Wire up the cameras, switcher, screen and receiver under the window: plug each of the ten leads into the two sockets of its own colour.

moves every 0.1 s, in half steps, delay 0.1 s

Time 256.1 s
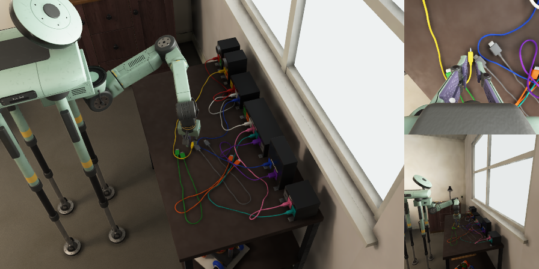C550 R478854538505598520598500480017e455794615

R500472500508500500500
hold
hold
hold
R500500500
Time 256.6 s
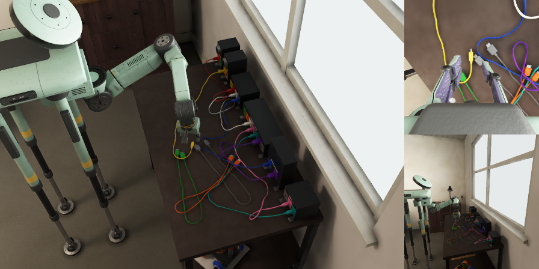C550 R477849538505597525598500480044e455788610

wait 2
R502506510496498500475
R503516522490498500500
R505532538482496503500
R506542546478496505500
R505548534
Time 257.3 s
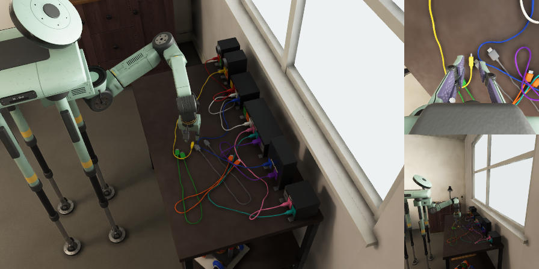C550 R478854543503599516598500482026e452792618

R502544512
R500532498500500500500
R498520496
R497510486
R495504472
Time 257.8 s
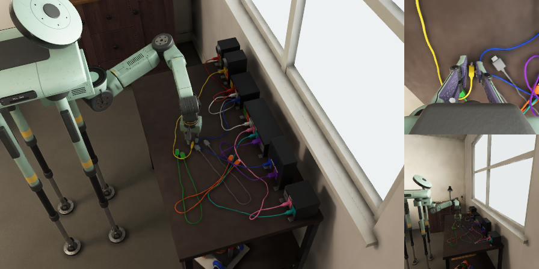C550 R478862546502599512599500483019e450799625

R495500464
R495500466
R495500478
hold
hold
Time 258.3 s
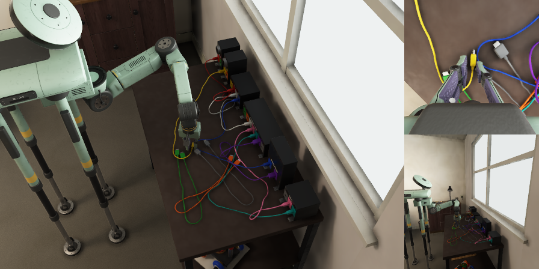C550 R477863539502599513599500483019e454799619

hold
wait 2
R502504498500506500500
R504508496500512500481
R504508496
hold
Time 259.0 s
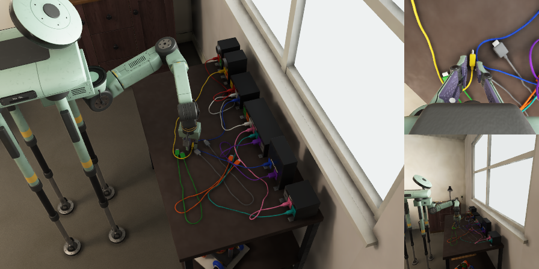C550 R478863538503599512598500479017e454799618

hold
hold
hold
hold
hold
